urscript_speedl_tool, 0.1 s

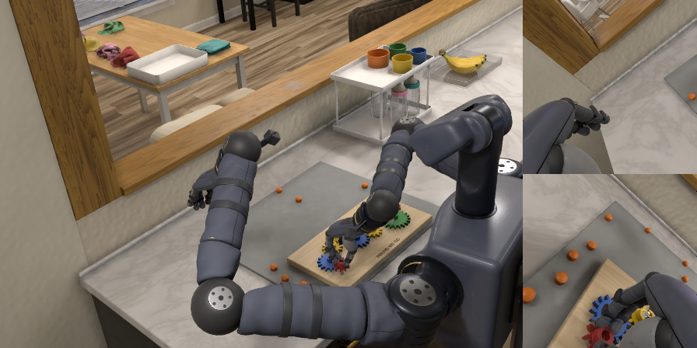R 100 1034 1258, -2 100 0, -76 -1 65, 12, tips 15 33 124, 24 59 125, 7 61 125, -10 42 56, -22 42 51. L -159 789 1159, 0 100 0, 72 0 -69, 96, tips 15 12 123, 21 -106 124, 4 -106 125, -13 -107 122, -28 -104 102. Base. Camera 1109, -5 52 85, 100 10 0

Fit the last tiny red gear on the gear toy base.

speedl(in_tool([0.004, 0.002, 0.045, 0.00, 0.00, 0.00]), a=5) # right
rq_move(255) # right
set_thumb([0.000, 0.000, 0.000]) # right
set_index([0.000, 0.000, 0.000]) # right
set_middle([0.000, 0.000, 0.000]) # right
set_ring([0.000, 0.000, 0.000]) # right
set_little([0.000, 0.000, 0.000]) # right
speedl(in_tool([0.000, 0.000, 0.000, 0.00, 0.00, 0.00]), a=5) # left
rq_move(0) # left
set_thumb([0.000, 0.000, 0.000]) # left
set_index([0.000, 0.000, 0.000]) # left
set_middle([0.000, 0.000, 0.000]) # left
set_ring([0.000, 0.000, 0.000]) # left
set_little([0.000, 0.000, 0.000]) # left
set_base([0.000, 0.000, 0.00])
